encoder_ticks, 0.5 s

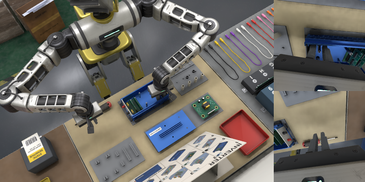R joints 89 64 -83 122 -87 95 -125, 368 -250 120, 0 0 -100, 5 -100 0, 11. L joints 87 33 -99 113 -96 81 -105, 375 91 31, 0 0 -100, -10 -100 0, 19. Torso joints 346. Base. Camera 835 -209 1155, -43 17 -89, 48 87 -7
3066,2779,1100,3432,1059,3132,624,11,3040,2427,924,3336,954,2974,854,19,346,0,0,2048

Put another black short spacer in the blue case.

3066,2778,1100,3432,1059,3132,624,11,3101,2503,978,3390,1033,3034,930,19,346,0,0,2048
